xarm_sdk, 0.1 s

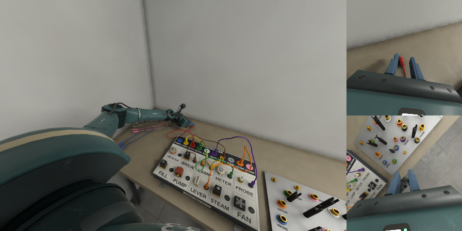R 349 -229 187, 24 -10 -97, -40 -92 -1, 22. L 660 367 44, 76 -33 -56, -40 -92 0, 30. Base. Head 40 34. Camera 97 57 537, 63 53 -56, 64 -76 0
right.set_servo_cartesian([349.5, -228.6, 186.7, -179.7, -15.0, -23.6])
right.set_gripper_position(168)
left.set_servo_cartesian([660.1, 367.3, 43.8, -179.7, -55.8, -23.6])
left.set_gripper_position(229)
base.move(0.0, 0.0, 0.0)
head.move(40.1, 34.4)

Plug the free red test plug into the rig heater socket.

right.set_servo_cartesian([349.7, -228.7, 186.5, -179.7, -15.0, -23.6])
left.set_servo_cartesian([664.4, 365.5, 25.1, -180.1, -54.0, -23.3])
base.move(0.0, 0.1, 0.0)
